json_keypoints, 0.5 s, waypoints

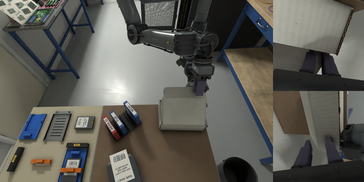R 592 112 180, 49 -1 -87, -87 3 -49, 34. L 618 146 91, 99 4 -14, -5 100 -7, 21. Base. Camera 940 -117 710, -56 -7 -82, 0 100 -9
{"right": {"points": [534.0, 112.8, 285.3, 615.9, 111.0, 193.5, 568.9, 112.3, 167.3]}, "left": {"points": [499.5, 141.9, 108.0, 617.3, 166.7, 89.8, 619.2, 126.3, 92.7]}, "base": [0.0, 0.0, 0.000]}

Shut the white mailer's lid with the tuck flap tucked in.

{"right": {"points": [533.9, 112.9, 285.1, 615.6, 110.9, 193.3, 568.8, 112.4, 167.2]}, "left": {"points": [445.7, 182.9, 124.9, 563.6, 196.6, 98.1, 561.6, 156.3, 99.3]}, "base": [0.0, -0.1, 0.000]}
